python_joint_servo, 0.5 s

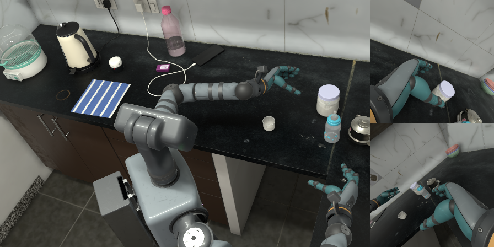R joints 99 63 -119 104 23 12 140, 501 -92 1014, 0 94 -34, 100 0 -1, 96, tips 15 -10 124, 21 103 125, 4 104 125, -12 104 122, -28 103 103. L joints 61 61 -63 99 15 -51 142, 628 293 1028, 80 -42 -43, -47 -88 -2, 96, tips 15 10 123, 21 -104 125, 4 -104 125, -12 -104 121, -28 -102 103. Torso joints 710. Camera 52 -622 2060, 10 67 -74, 92 -35 -19
right.servo_j([1.720, 1.100, -2.069, 1.808, 0.406, 0.213, 2.439])
right.gripper.move(0.096)
right.move_thumb(0.015, -0.010, 0.124)
right.move_index(0.021, 0.103, 0.125)
right.move_middle(0.004, 0.104, 0.125)
right.move_ring(-0.012, 0.104, 0.122)
right.move_little(-0.028, 0.103, 0.103)
left.servo_j([1.066, 1.067, -1.099, 1.731, 0.262, -0.887, 2.470])
left.gripper.move(0.096)
left.move_thumb(0.015, 0.010, 0.123)
left.move_index(0.021, -0.104, 0.125)
left.move_middle(0.004, -0.104, 0.125)
left.move_ring(-0.012, -0.104, 0.121)
left.move_little(-0.028, -0.102, 0.103)
torso.move(0.710)

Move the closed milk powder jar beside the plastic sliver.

finish()
